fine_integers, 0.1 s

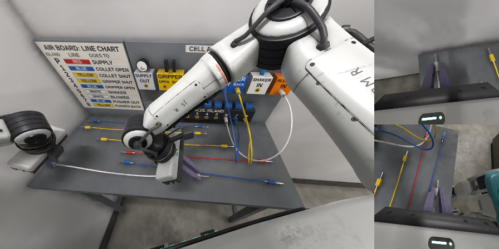R 305 -87 52, -14 -50 -86, -97 26 0, 13. L 469 417 46, 19 49 -85, 95 -32 2, 13. Base. Head -13 47. Camera 148 -18 484, 66 -16 -73, -23 -97 0
30516,-8697,5168,16275,-21183,4493,1309,46898,41654,4593,-22389,-16161,-6612,1349,0,0,0,-2313,8222

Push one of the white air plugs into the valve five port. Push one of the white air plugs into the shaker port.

30896,-8455,9954,17121,-20807,4272,11,47686,39803,7875,-23471,-15468,-7435,0,-17,8,1,-2313,8217
